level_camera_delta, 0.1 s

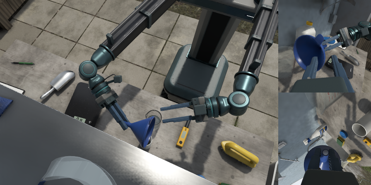R -77 752 208, 55 40 -73, 33 70 64, 17. L 62 704 228, -98 20 -8, -15 -33 93, 30. Camera 1003, -4 91 41, 100 4 0

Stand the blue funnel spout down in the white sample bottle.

R500500500500500500484 L491503500500499499500
